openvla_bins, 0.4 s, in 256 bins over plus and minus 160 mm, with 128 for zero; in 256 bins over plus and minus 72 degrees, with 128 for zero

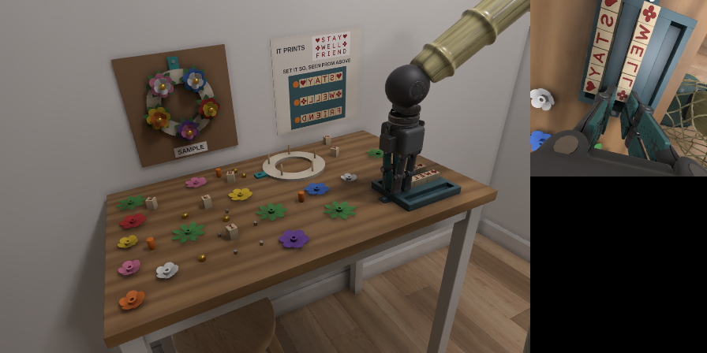R 317 14 803, 9 88 47, 39 40 -83, 19. Base. Camera 1235, -9 -88 -46

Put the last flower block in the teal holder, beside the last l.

128 128 128 128 128 128 78 128 128 128
